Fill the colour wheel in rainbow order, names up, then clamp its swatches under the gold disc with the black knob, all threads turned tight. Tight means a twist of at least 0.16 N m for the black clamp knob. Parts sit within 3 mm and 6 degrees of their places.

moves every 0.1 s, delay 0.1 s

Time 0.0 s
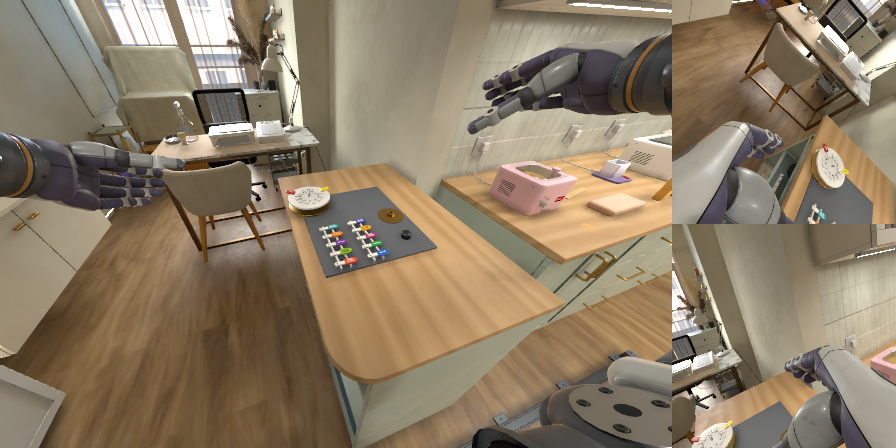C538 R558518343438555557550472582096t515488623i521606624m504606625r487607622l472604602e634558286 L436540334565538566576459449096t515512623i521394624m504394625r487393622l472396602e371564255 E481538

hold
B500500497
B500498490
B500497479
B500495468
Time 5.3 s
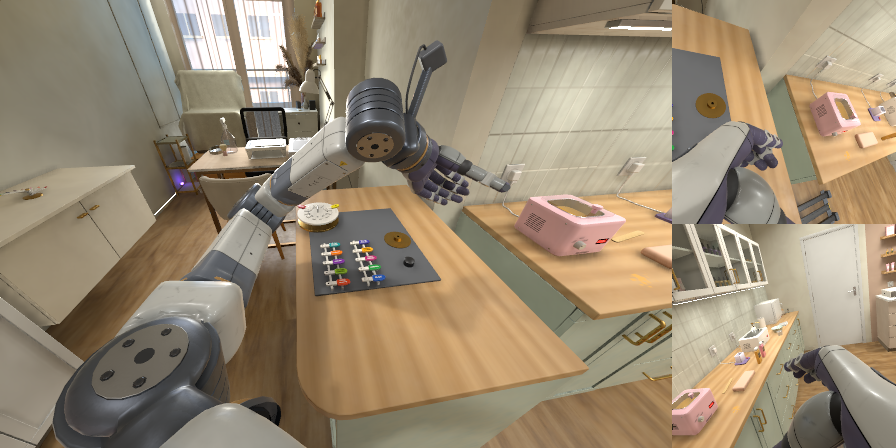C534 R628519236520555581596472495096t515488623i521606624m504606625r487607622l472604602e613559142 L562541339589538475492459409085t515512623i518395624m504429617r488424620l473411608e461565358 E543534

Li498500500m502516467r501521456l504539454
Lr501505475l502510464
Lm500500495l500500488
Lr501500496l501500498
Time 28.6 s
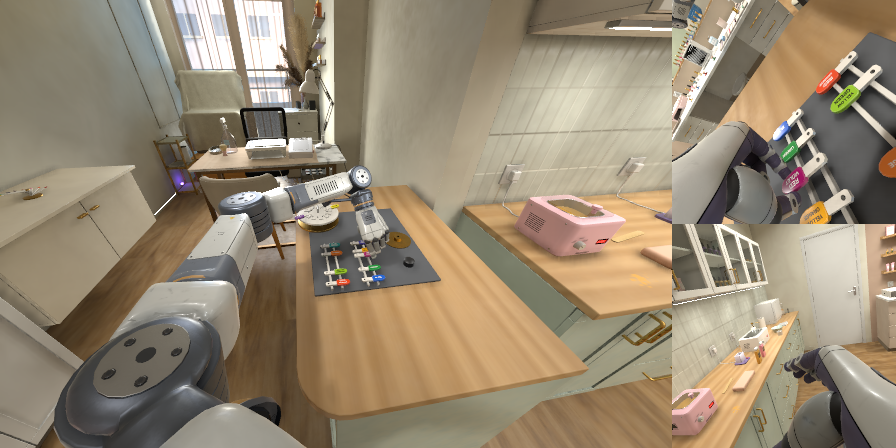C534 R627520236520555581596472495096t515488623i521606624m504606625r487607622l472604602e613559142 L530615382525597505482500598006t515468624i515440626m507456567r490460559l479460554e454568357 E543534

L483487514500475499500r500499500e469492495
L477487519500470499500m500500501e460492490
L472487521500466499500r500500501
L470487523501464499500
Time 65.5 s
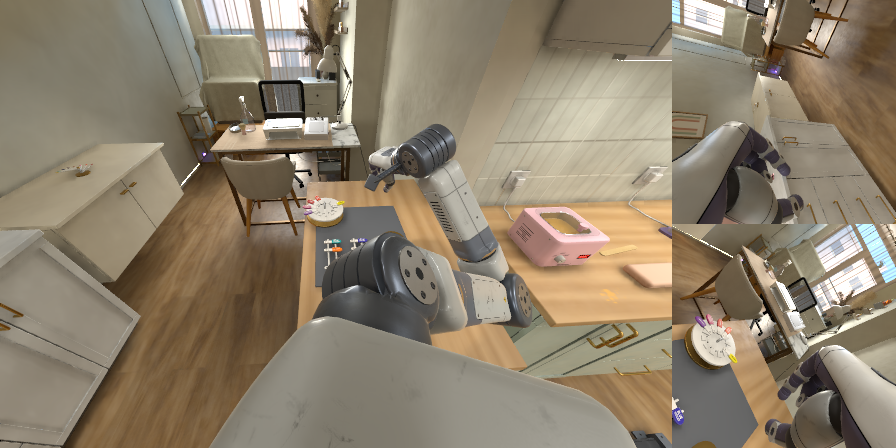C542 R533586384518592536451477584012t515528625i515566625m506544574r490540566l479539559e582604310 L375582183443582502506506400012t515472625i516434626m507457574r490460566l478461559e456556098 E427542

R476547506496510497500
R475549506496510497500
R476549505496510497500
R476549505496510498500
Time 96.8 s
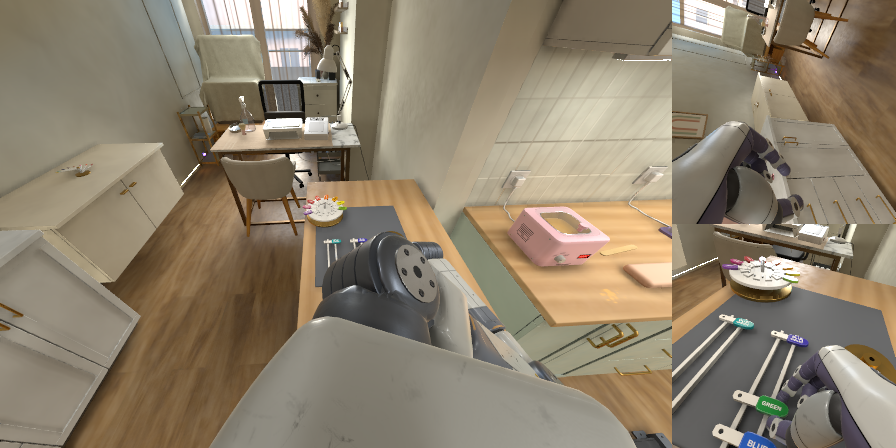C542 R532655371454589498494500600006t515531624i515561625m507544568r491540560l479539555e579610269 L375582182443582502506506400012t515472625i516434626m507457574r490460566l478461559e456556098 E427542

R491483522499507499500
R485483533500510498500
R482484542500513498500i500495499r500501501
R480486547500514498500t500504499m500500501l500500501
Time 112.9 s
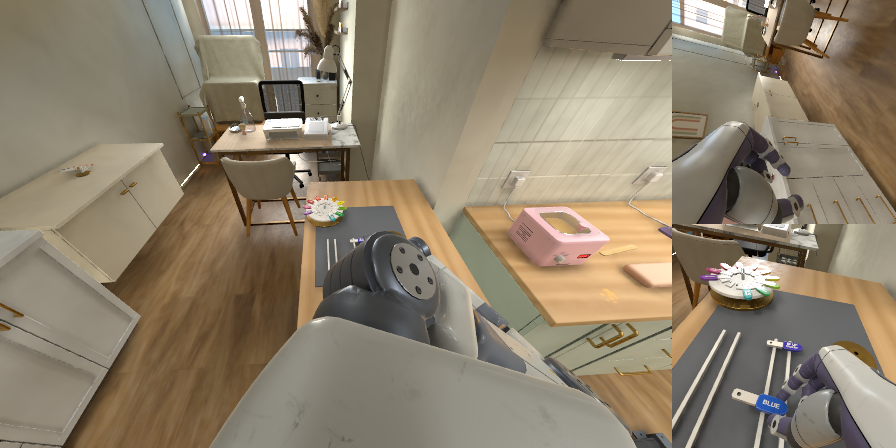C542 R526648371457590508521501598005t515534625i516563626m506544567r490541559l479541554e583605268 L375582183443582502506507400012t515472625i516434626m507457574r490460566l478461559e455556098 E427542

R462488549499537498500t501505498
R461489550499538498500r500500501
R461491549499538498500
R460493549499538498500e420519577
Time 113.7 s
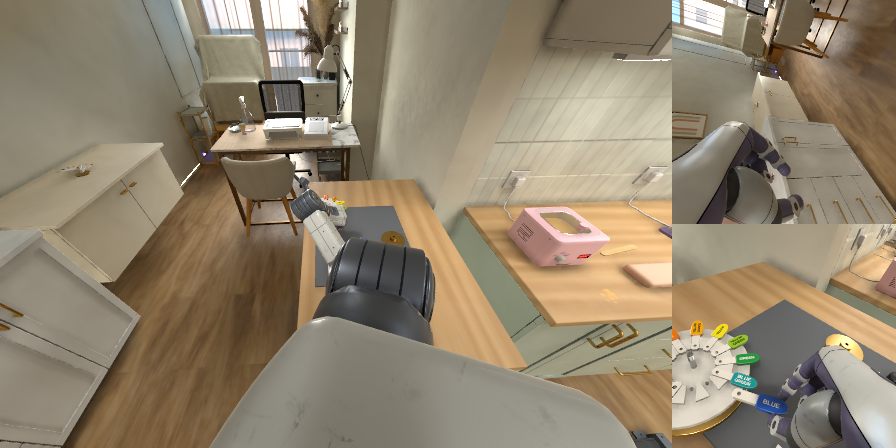C542 R497642411487592537595501531005t515534624i516563626m506544567r490541560l478541555e525635320 L375582182443582502506506400012t515472625i516434626m507457574r490460566l478461559e456556098 E427542

R479505525499526499500e431483521
R486508515499521499500e447485512
R492508507500514500500e466489505
hold
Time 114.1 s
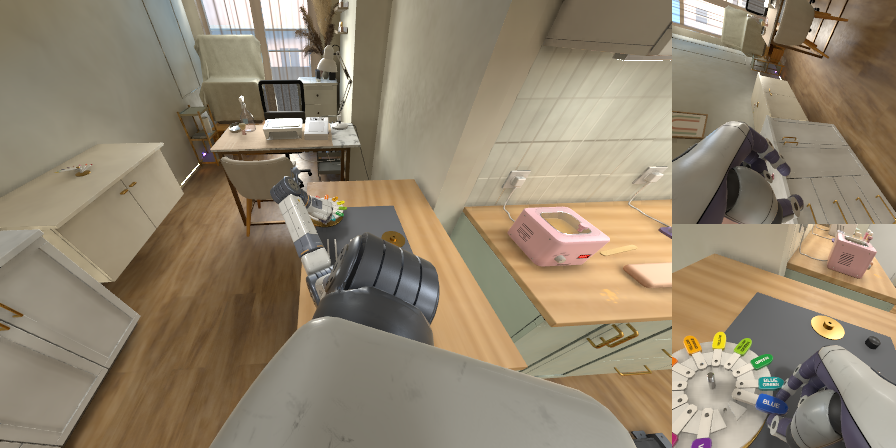C542 R490644420501593537600500496005t515534624i516563626m506544567r490541560l478541555e499628331 L375582182443582502506506400012t515472625i516434626m507457574r490460566l478461559e456556098 E427542

R500502501500501500500
R501500500
hold
R499500500500501500500
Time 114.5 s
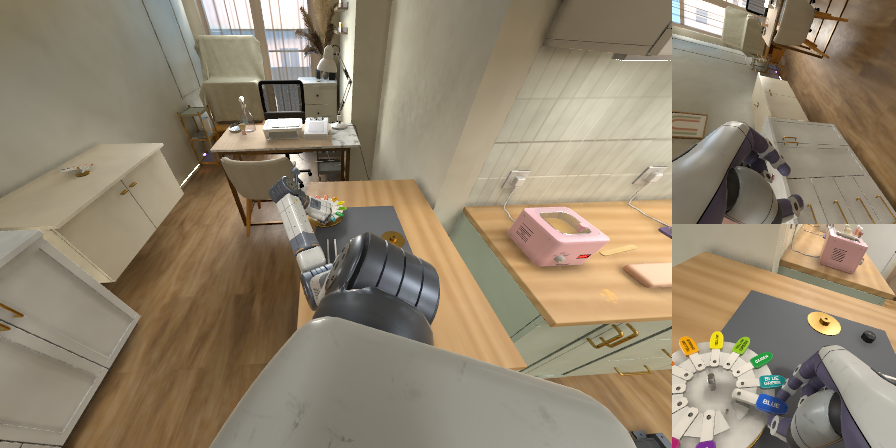C542 R490645420502593537600500494005t515534624i516563626m506544567r490541560l478541555e494627332 L375582183443582502506506400012t515472625i516434626m507457574r490460566l478461559e456556098 E427542

R498502501499503499500
R498502501498505499500e487495503
R498504501
R499505500e489499496
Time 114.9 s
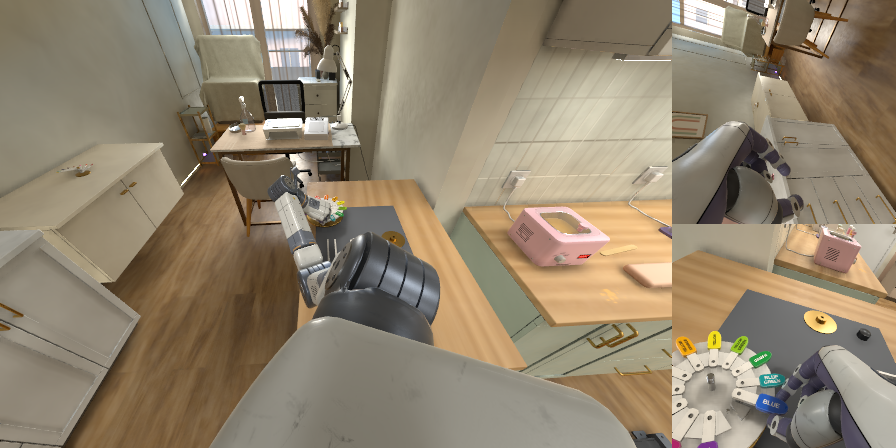C542 R489645420505593536599499489005t515534624i516563626m506544567r490541560l478541555e492625332 L375582182443582502506506400012t515472625i516434626m507457574r490460566l478461559e456556098 E427542

R500506500e491499495
R500506499e491500495
R500506500e493500496
R500505500e493500496
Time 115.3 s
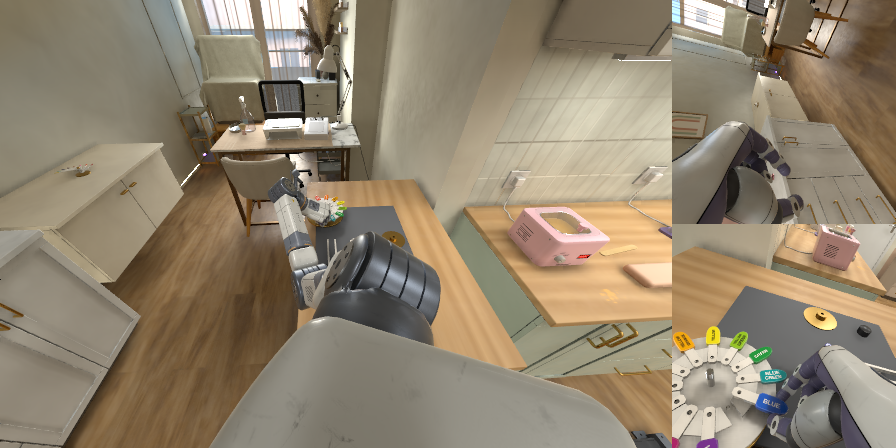C542 R489648420505593535599499489005t515534624i516563626m506544567r490541560l478541555e488625331 L375582183443582502506506400012t515472625i516434626m507457574r490460566l478461559e456556098 E427542

hold
hold
hold
hold
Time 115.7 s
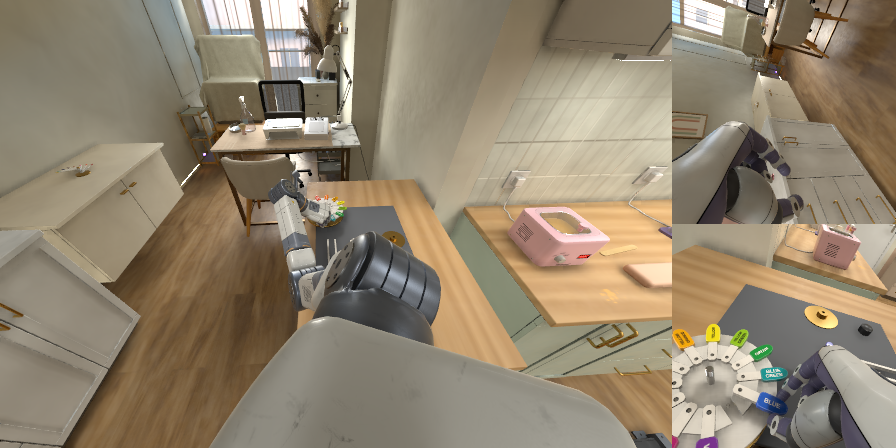C542 R489649420505593535599499489005t515534624i516563626m506544567r490541560l478541555e487625330 L375582183443582502506506400012t515472625i516434626m507457574r490460566l478461559e456556098 E427542

R501499500
R501498500e494499498
R501499500e491498497
R500501499500501500500e491498497
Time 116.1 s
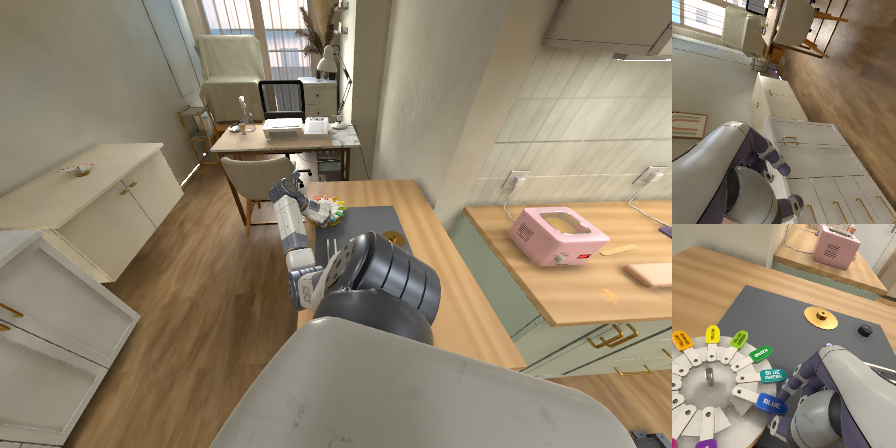C542 R490648420505593535599499489005t515534624i516563626m506544567r490541560l478541555e486625329 L375582182443582502506506400012t515472625i516434626m507457574r490460566l478461559e456556098 E427542

R500502500e496499498
R500501500
hold
hold
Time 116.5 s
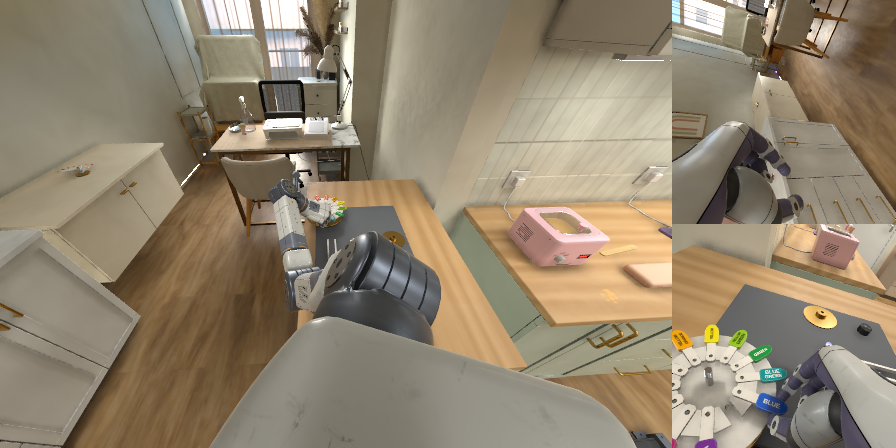C542 R490649420505593535599499488005t515534624i516563626m506544567r490541560l478541555e484625329 L375582182443582502506506400012t515472625i516434626m507457574r490460566l478461559e456556098 E427542

Rt501502499i500497499
R500500500501500500500t500499500i500499500
Rt500498500i500502500
Rt500496500i500505500
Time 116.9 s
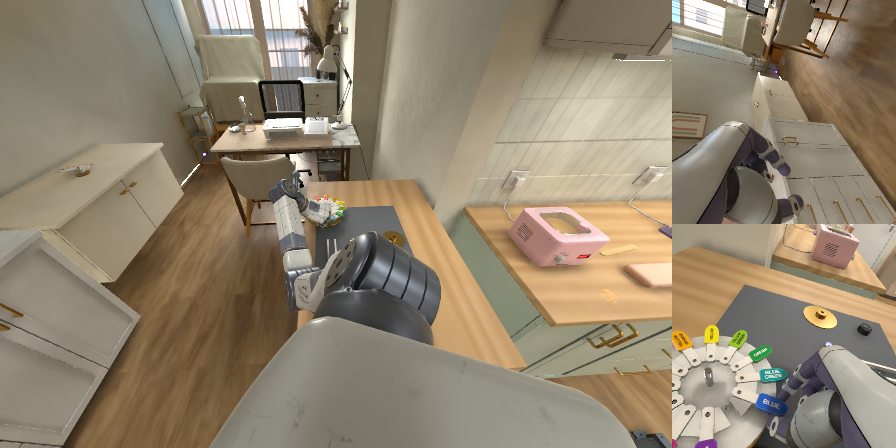C542 R490649420505593536599499488006t515532624i516563626m506544567r490541560l478541555e484625328 L375582182443582502506506400012t515472625i516434626m507457574r490460566l478461559e456556098 E427542

hold
Rt500497500i500502500m500500501r500500501l500500501
Rm500500502r500500502l500500502
R500495500t500499500m500500502
R500487500i499499500m500500502r500500502l500500502
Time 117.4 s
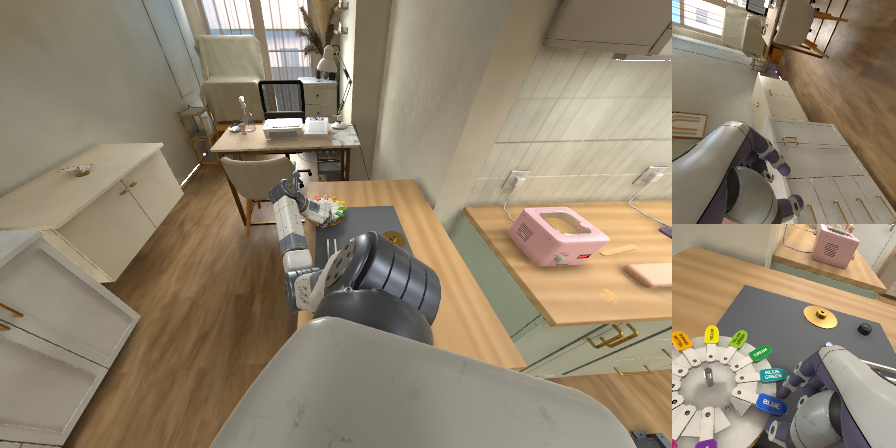C542 R490649420505593536599499488012t515528624i516567626m506544568r490541561l478541556e484625328 L375582182443582502506506400012t515472625i516434626m507457574r490460566l478461559e456556098 E427542

R502481499500497500500m500500502r500500502e491498497
R506480497500492499500m500500502r500500502e493502491
R513483493501485500500m500500502r500500502l501500501
R521487491501477500500m500500502
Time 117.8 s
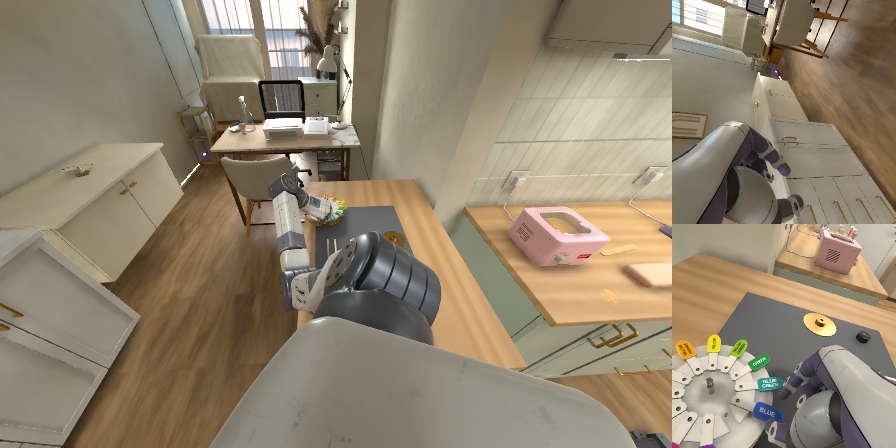C542 R490642420503593536600499493012t515528624i515567626m506544571r490541564l478541557e482624327 L375582182443582502506506400012t515472625i516434626m507457574r490460566l478461559e456556098 E427542

R529493488501470501500m500500502r500499501
R535497486502465501500m500500502r500499501l500499501e553529472
R538500484502462501500m500500502e564526470
R538502484502461501500e566519471
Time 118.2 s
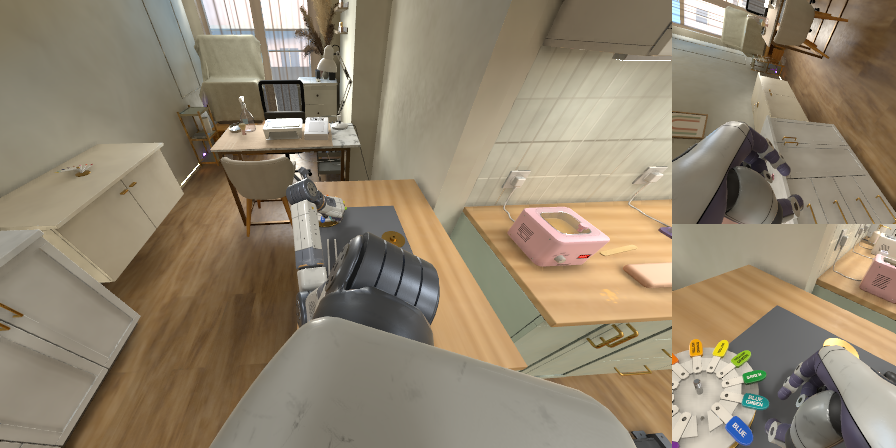C542 R500639415488592536595500531012t515528624i515567626m506544573r490540565l479540558e495634317 L375582183443582502506506400012t515472625i516434626m507457574r490460566l478461559e456556098 E427542

R538505484502460501500e565512471
R537508485501461502500e566506473
R536509486501461502500l501500501
R535511487501461502500
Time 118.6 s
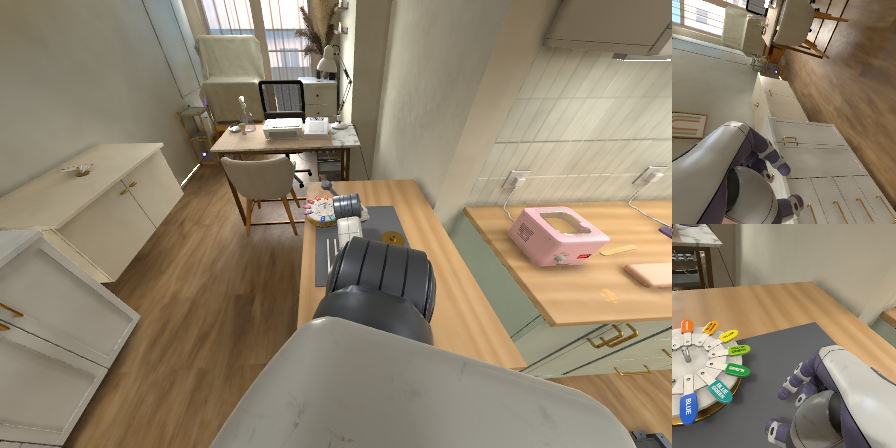C542 R515640409469591527565500576012t515528624i515566626m506544574r490540566l478539559e522640306 L375582183443582502506507400012t515472625i516434626m507457574r490460566l478461559e456556098 E427542

R532514488500462503500
R528515490500464503500
R520515493500469503500
R512514496500476502500
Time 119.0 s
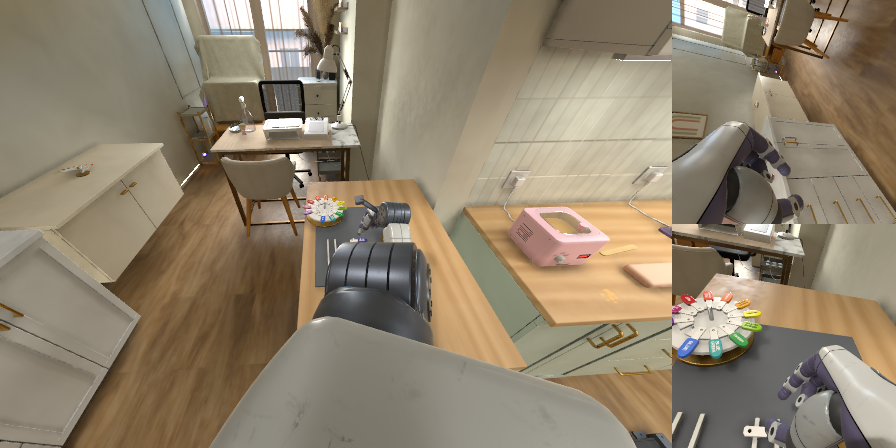C542 R528645403458590507518500598012t515528624i515566626m506544574r490540566l479539560e546635300 L375582183443582502506507400012t515472625i516434626m507457574r490460566l478461559e456556098 E427542

R505510498500485502500
R502505499500493501500
hold
hold
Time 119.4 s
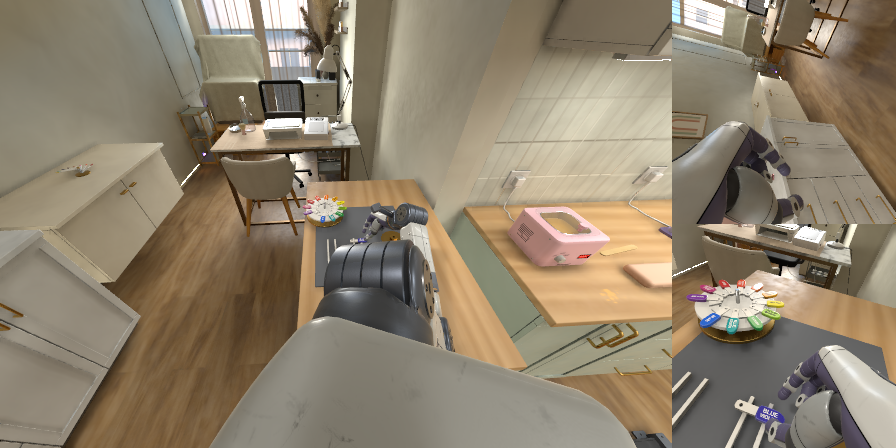C542 R531649401455589497494500600012t515528624i515566626m506544574r490540566l479539560e554632300 L375582182443582502506506400012t515472625i516434626m507457574r490460566l478461559e456556098 E427542

hold
R499503500
R499506500
R500509500
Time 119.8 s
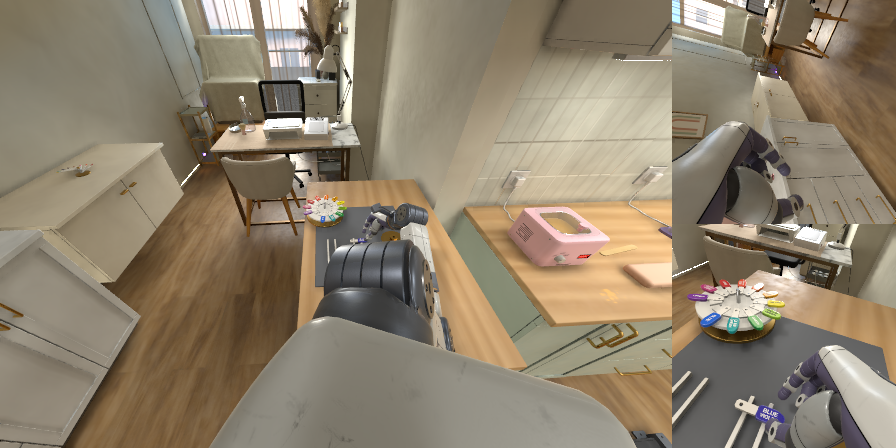C542 R531650401455589497494500600012t515528624i515566626m506544574r490540566l479539560e554632300 L375582182443582502506506400012t515472625i516434626m507457574r490460566l478461559e456556098 E427542

R500511499
R500512499
R500511500
R500509500
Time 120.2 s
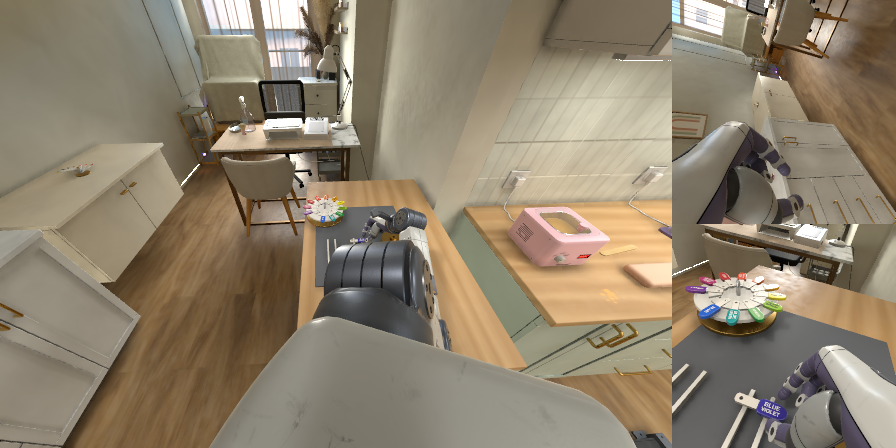C542 R531654401455589497494500600012t515528624i515566626m506544574r490540566l479539560e553632299 L375582183443582502506506400012t515472625i516434626m507457574r490460566l478461559e456556098 E427542

R500507500t500505500i501494500
R500504500499500501500
Ri501493500
Rt500500499i500497499
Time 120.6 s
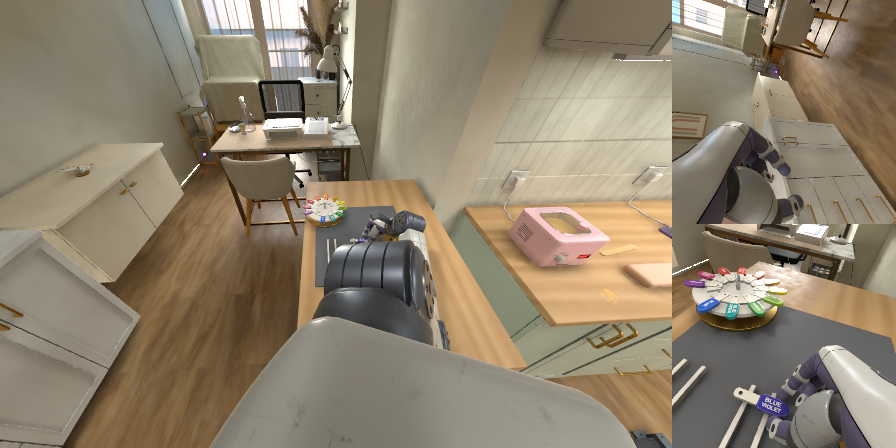C542 R531656401454589496494501600007t515531624i516563626m506544574r490540566l479539560e552633299 L375582183443582502506506400012t515472625i516434626m507457574r490460566l478461559e456556098 E427542

Rt500504499i500494498m500500499r500500499l500500499
Rt501508498i501492497m500500497r500500497l500500497
Ri501494498
Ri501494498m500500497r500500497
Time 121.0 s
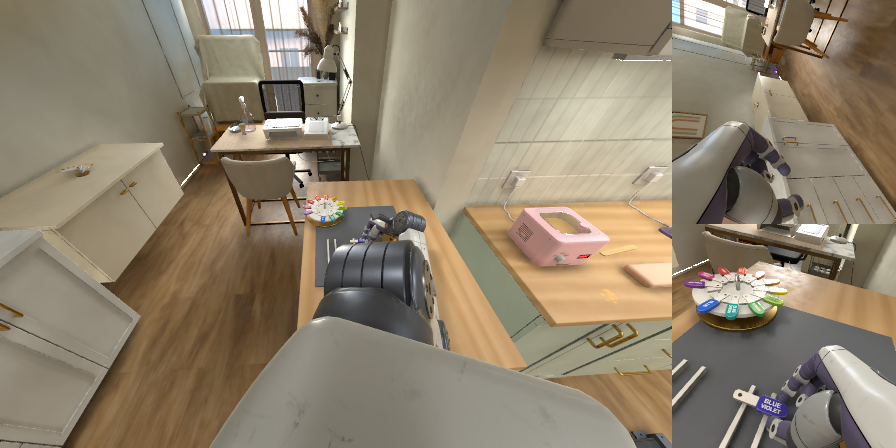C542 R531656401454589496494501600006t515531624i516560625m506544572r490540564l479540558e552633299 L375582183443582502506506400012t515472625i516434626m507457574r490460566l478461559e456556098 E427542

Rm500500497r500500497l500500498
Ri501493498m500500497l500500498
R500496500t500506498i501494498m500500497r500500497l500501498
R499488500t500505499m500500497r500501498l500501498
R496482502501504500500i500495499
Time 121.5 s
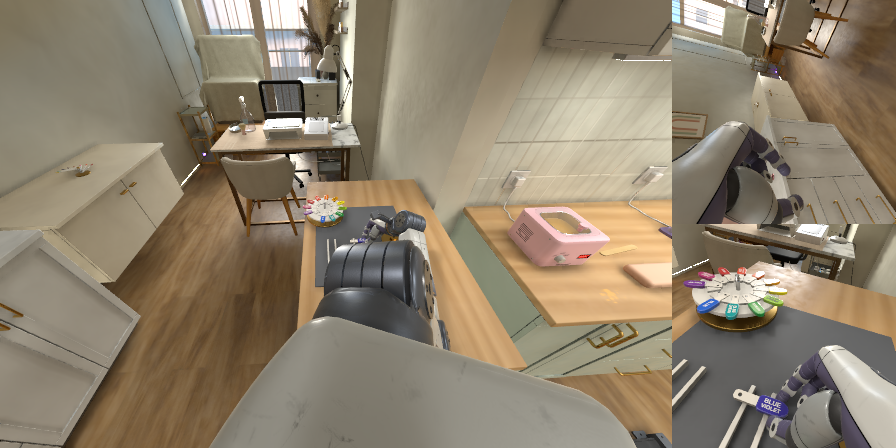C542 R531656401454589496494501600006t515531624i516561625m507544568r490540561l479540555e552633299 L375582182443582502506506400012t515472625i516434626m507457574r490460566l478461559e456556098 E427542

R492482503500509500500i500496499r499502499
R486484504500517500500e480509500
R481484506500524499500t501505499r500501500e469513500
R474483509500530499500m500500501r500500501e458515504
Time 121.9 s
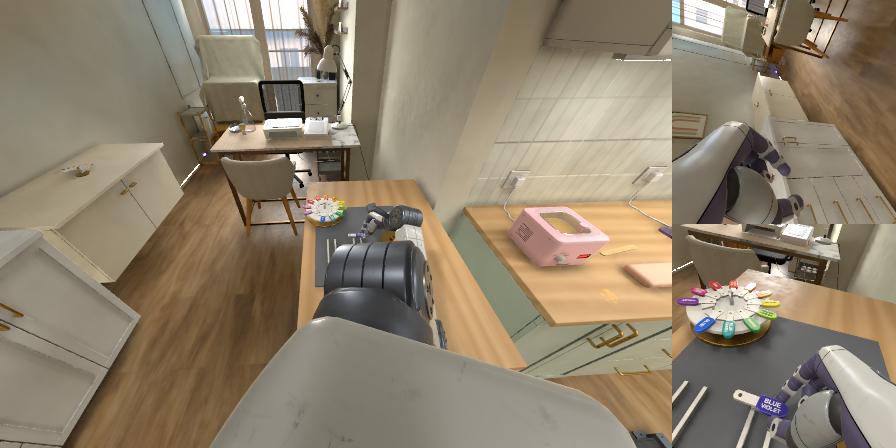C542 R528649402454589502506501600006t515531624i515561625m507544566r490542559l478541554e549634300 L375582182443582502506506400012t515472625i516434626m507457574r490460566l478461559e455556098 E427542

R469483511499534498500l501500501e449514510
R466486513499536499500t500504499
R465488514499537499500
R464490514499538499500
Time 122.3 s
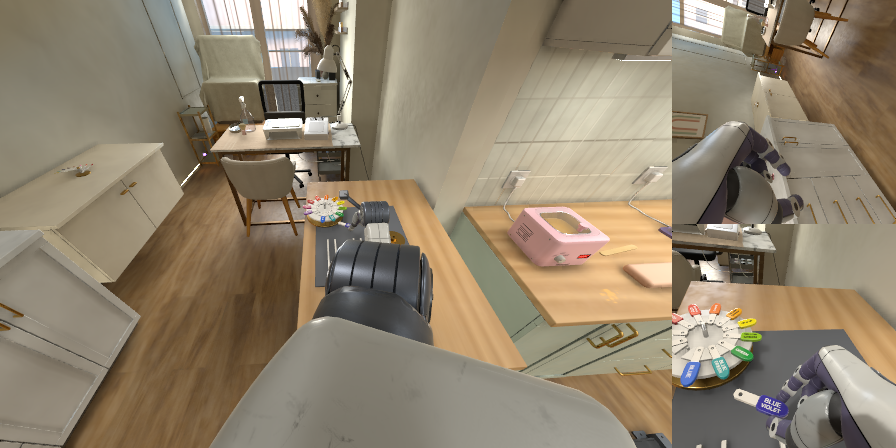C542 R517643407461590521549501587006t515531624i515561625m507544567r490542560l479541554e530639303 L375582183443582502506506400012t515472625i516434626m507457574r490460566l478461559e456556098 E427542

R464491514499538498500
R463493514498538498500e437488526
R464495515498537499500e442482529
R465497515498538499500e445476531
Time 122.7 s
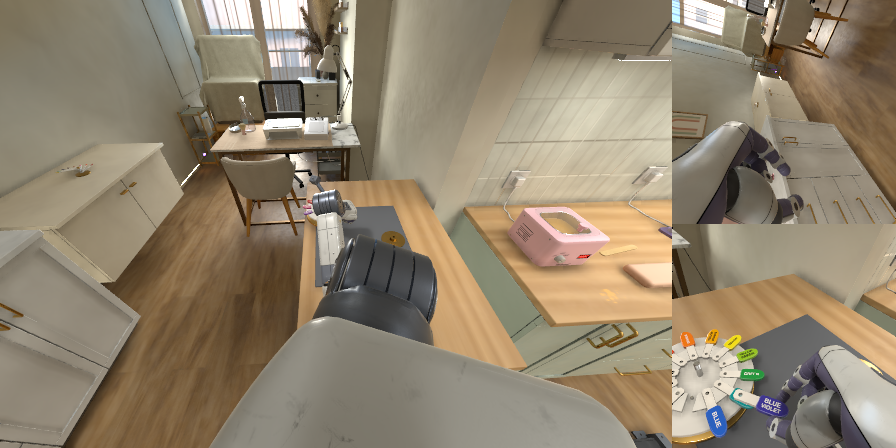C542 R503639413477591536586501551006t515531624i515561625m507544567r490542560l479541555e503638312 L375582183443582502506506400012t515472625i516434626m507457574r490460566l478461559e456556098 E427542

R466498515498538499500e449470532
R467500514499538499500
R469503514499537500500e453457533
R472506512499536500500e456452533
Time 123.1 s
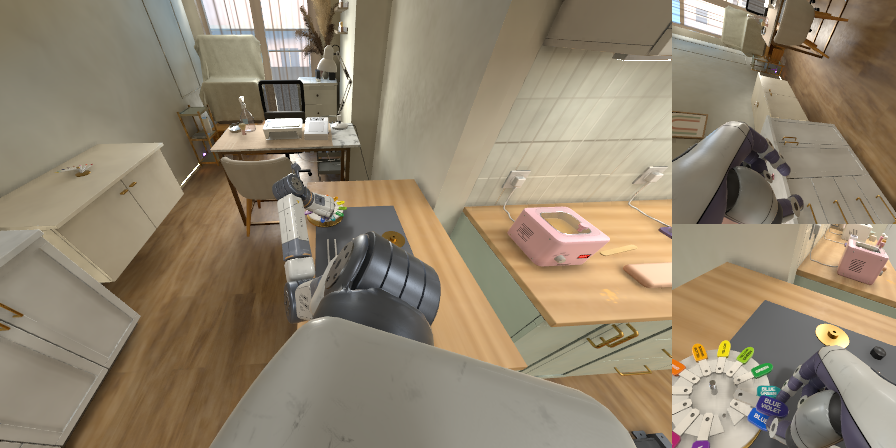C542 R490638419499592540600501500006t515531624i515561625m507544567r490542560l479541555e482626325 L375582182443582502506506400012t515472625i516434626m507457574r490460566l478461559e456556098 E427542

R476509510499532500500
R482512508499528500500
R489514506499522501500
R495512502499514501500
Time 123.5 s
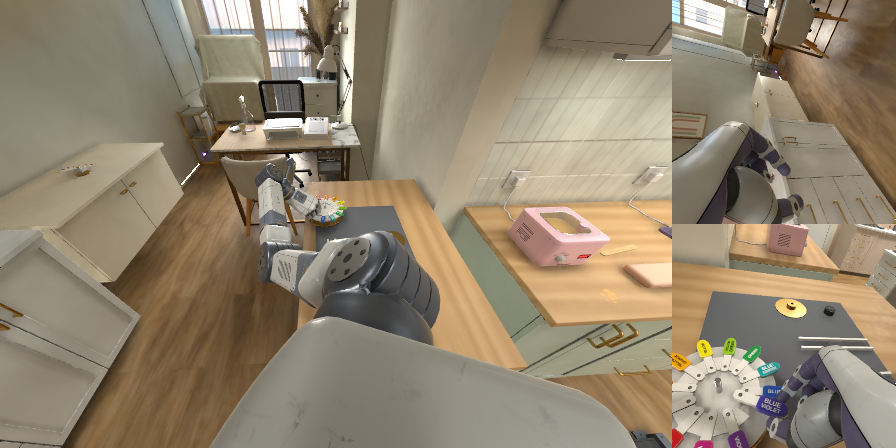C542 R481641424517592536590501456006t515531624i515561625m507544567r490542560l479541555e470607338 L375582183443582502506506400012t515472625i516434626m507457574r490460566l478461559e456556098 E427542

R498506500499506501500
hold
hold
R500500500500500500500
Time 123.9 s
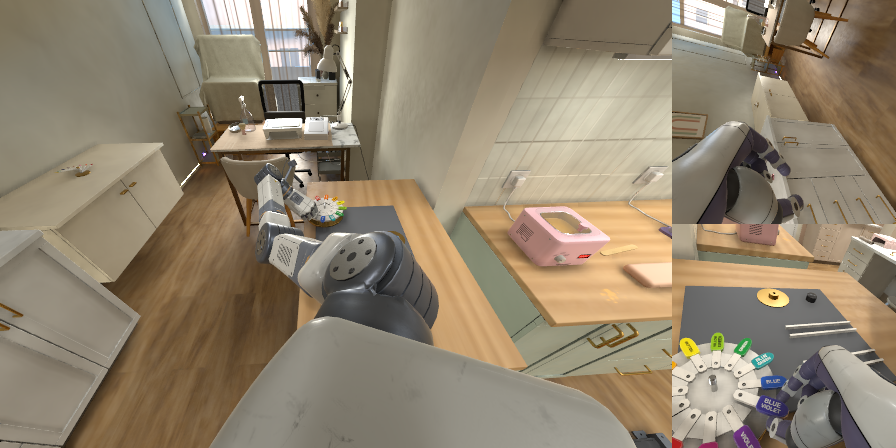C542 R480644424521592532583501444006t515531624i515561625m507544567r490542560l479541555e470602344 L375581182443582502506506400012t515472625i516434626m507457574r490460566l478461559e456556098 E427542

hold
hold
hold
R500501500502500500500
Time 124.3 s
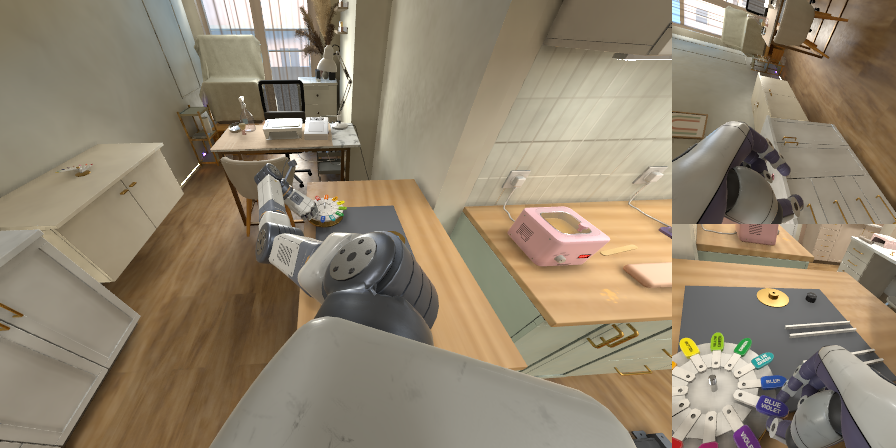C542 R480644424521592532583501444006t515531624i515561625m507544567r490542560l479541555e470602344 L375581182443582502506506400012t515472625i516434626m507457574r490460566l478461559e456556098 E427542

R500503499
R500505499502500500500
R500506500
R500506500
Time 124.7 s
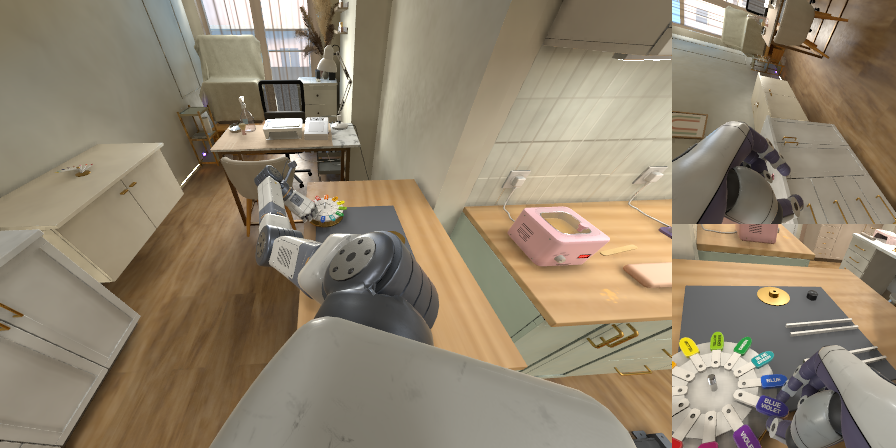C542 R480646424521592534583502444006t515531624i515561625m507544567r490542560l479541555e470603343 L375581183443582502506506400012t515472625i516434626m507457574r490460566l478461559e456556098 E427542

R500506500
R500506500
R500505500
R500503500
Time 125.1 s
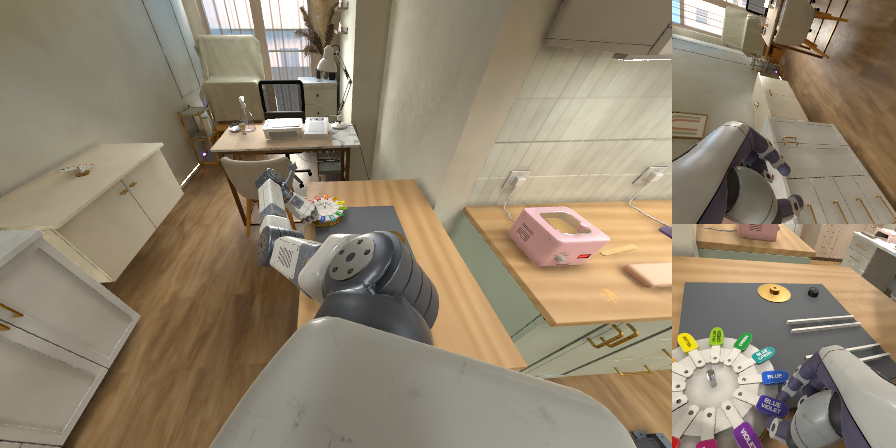C542 R480648424521592534583502444006t515531624i515561625m507544567r490542560l479541555e470603343 L375581183443582502506506400012t515472625i516434626m507457574r490460566l478461559e456556098 E427542

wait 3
Rt500502499i500498499
Rt500501500i500499500
Rt500498500i500502500
Rt500496500i500504500
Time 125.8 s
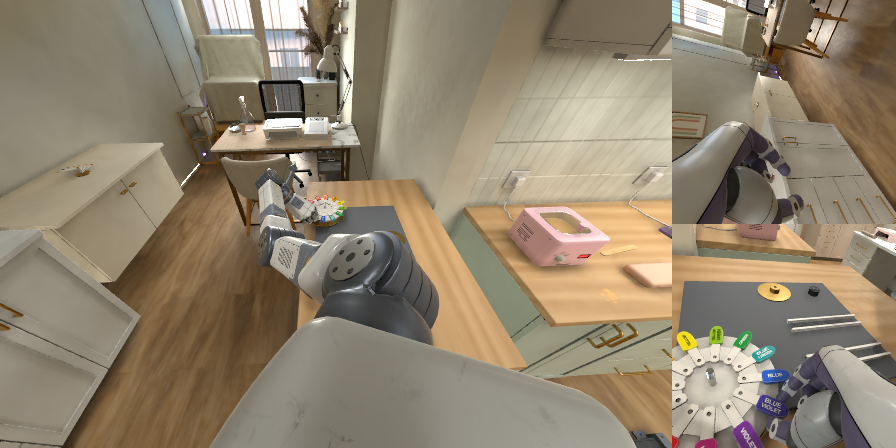C542 R480648424521592534583502444007t515531624i515561625m507544567r490542560l479541555e470603343 L375581183443582502506506400012t515472625i516434626m507457574r490460566l478461559e456556098 E427542

hold
Rt500498500
Rm500500501r500500501l500500501
R500496500m500499503r500500502l500500502
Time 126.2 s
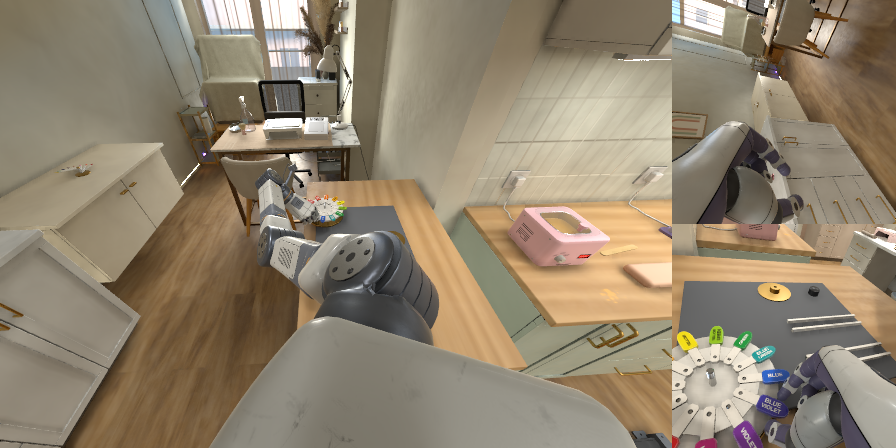C542 R480648424521592534583502444013t515527624i515565625m507544567r490542560l479541555e470603343 L375581182443582502506506400012t515472625i516434626m507457574r490460566l478461559e456556098 E427542

R500488500m500500502
R505480498m500499503r500499503l500500502e494500494
R515476496500499500500m500500502r500499503e490502489
R528478493t500493500i499508500r500499503e489505485
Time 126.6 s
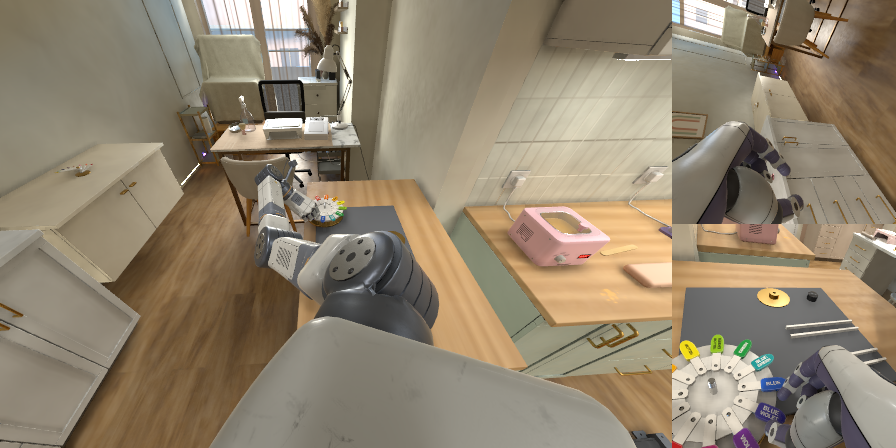C542 R481643424520592535583502444012t515527624i515566625m507543570r490541563l478541557e469603342 L375581182443582502506506400012t515472625i516434626m507457574r490460566l478461559e456556098 E427542

R541483490500498500500m500500502l500499501e492510483
R550489488m499500502e494511484
R554495487499498499500i500502500m499500502r500500501e501514487
R553499487499498499500m500500502l501500501
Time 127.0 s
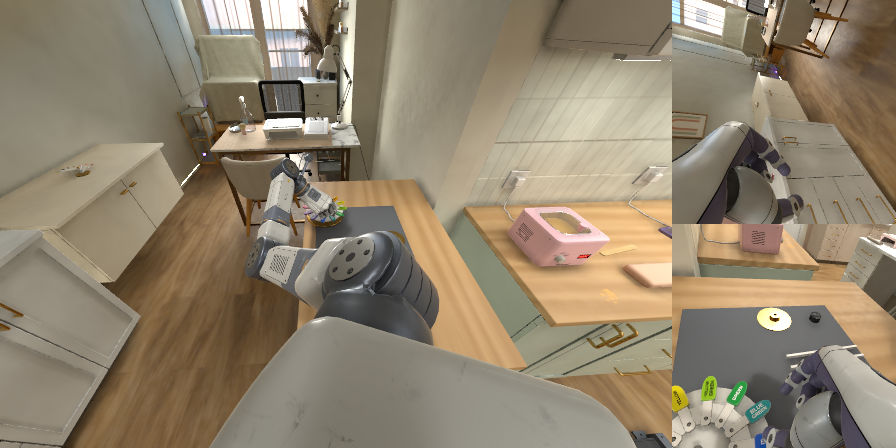C542 R498637420519592535584503446023t515520624i515573625m506543573r490540565l478540558e466607336 L375582183443582502506506400012t515472625i516434626m507457574r490460566l478461559e456556098 E427542

R554501487499498499500
R553503488500498500500
R554504487500498500500l500499501
R553506487499498500500
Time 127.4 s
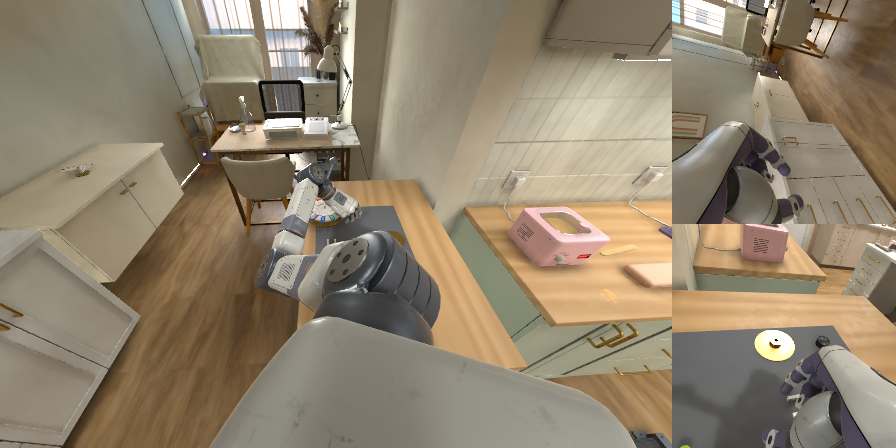C542 R519637414518592535586503449023t515520624i515573625m507543574r490540566l479540559e470614332 L375582182443582502506506400012t515472625i516434626m507457574r490460566l478461559e456556098 E427542

R553507487499498499500
R552509488499498499500
R552511488
R548513488500498500500
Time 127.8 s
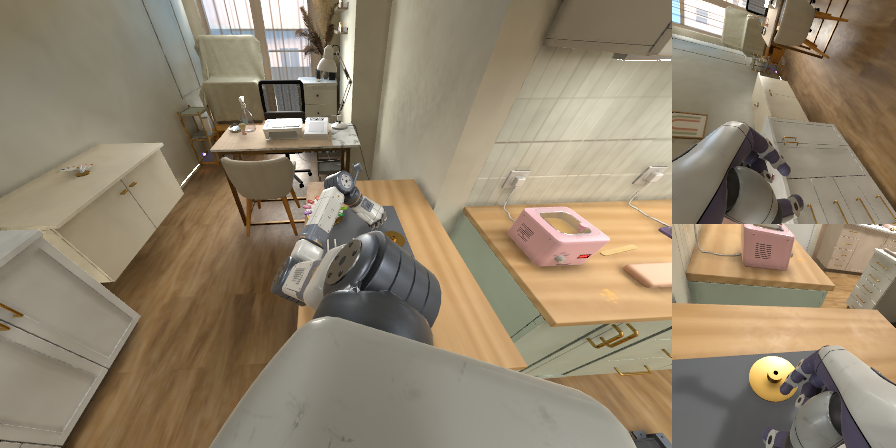C542 R541641409517592534588501452023t515520624i515573625m507543574r490540566l478539560e479620331 L375582182443582502506507400012t515472625i516434626m507457574r490460566l478461559e456556098 E427542

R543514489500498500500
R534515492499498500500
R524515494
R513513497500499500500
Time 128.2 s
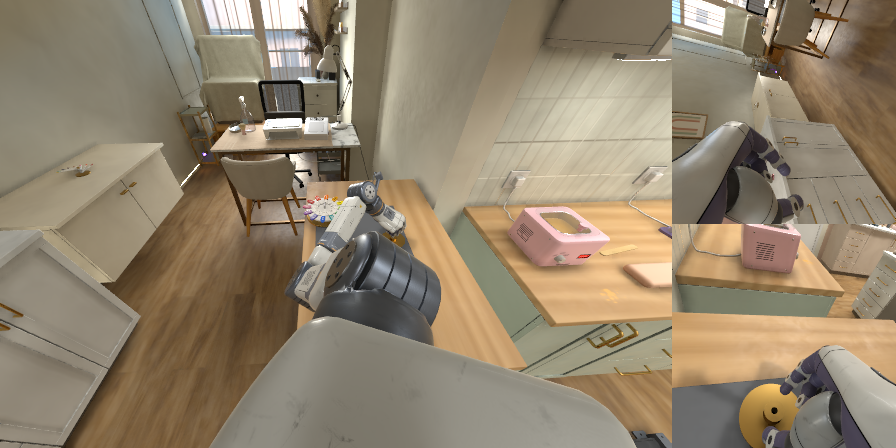C542 R557646405516593534589501454023t515520624i515573625m507543574r490540566l478539560e487625330 L375582183443582502506507400012t515472625i516434626m507457574r490460566l478461559e456556098 E427542

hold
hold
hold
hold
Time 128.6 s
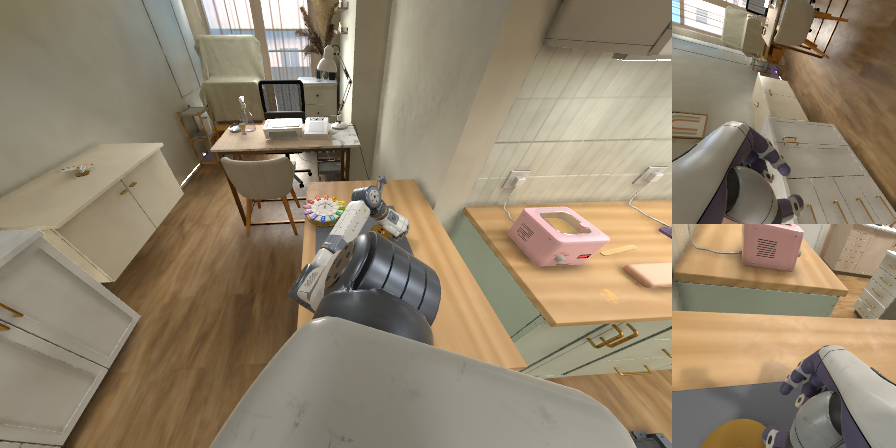C542 R559649405516593534589502455023t515520624i515573625m507543574r490540566l478539560e489626329 L375582182443582502506506400012t515472625i516434626m507457574r490460566l478461559e456556098 E427542

R498494502
R495488505499500499500
R489486511
R483489517
